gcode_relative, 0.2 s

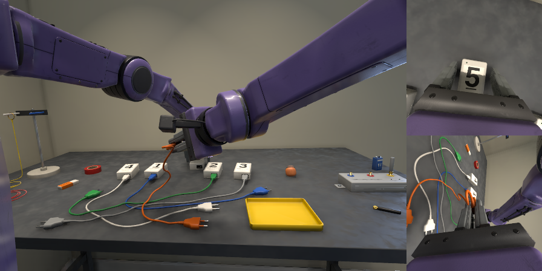R 417 286 178, 6 93 -37, 6 37 93, 10. L 707 554 30, 40 39 -83, 70 -72 -1, 76. Camera 136 -117 287, 66 73 -18, 74 -67 -4

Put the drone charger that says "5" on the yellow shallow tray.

T1 G91 G1 X0.0 Y0.0 Z0.0 A0.0 B0.0 C0.0 S0.0
